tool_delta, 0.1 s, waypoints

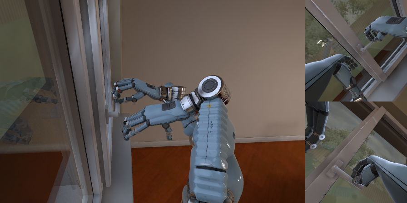R -100 387 607, -70 70 -12, -70 -71 -8, 1, tips 17 83 123, 25 99 128, 7 101 128, -11 94 121, -28 97 106. L 20 400 434, 0 100 0, 100 0 -6, 108, tips 16 -23 126, 25 -155 127, 6 -155 127, -11 -156 122, -28 -156 103. Camera 1918, 4 53 84, 100 -8 0

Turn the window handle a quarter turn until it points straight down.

R502513522501498502499t501508496i497488496m499492497r500498500l500500500 L501500499500500500500
